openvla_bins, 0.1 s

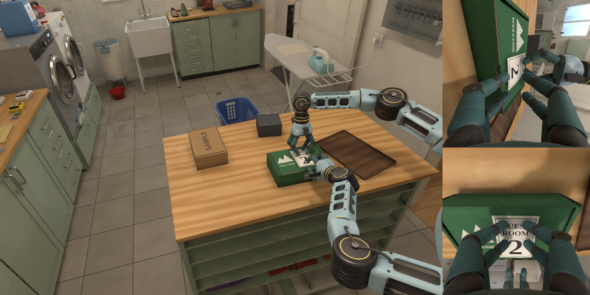R 345 12 1197, 11 89 45, 98 -17 11, 21, tips 19 -20 130, 19 17 129, -19 20 130, -19 -20 130. L 366 66 1091, -13 -19 97, -16 -97 -21, 19, tips 19 17 131, 19 -18 131, -19 -17 131, -19 17 131. Base. Camera 1756, -8 -78 -62

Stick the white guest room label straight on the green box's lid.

128 128 128 128 128 128 59 128 128 128 128 128 128 128 128 128 128 128 128 128 128 128 128 128 128 43 128 128 128 128 128 128 128 128 128 128 128 128 128 128 128
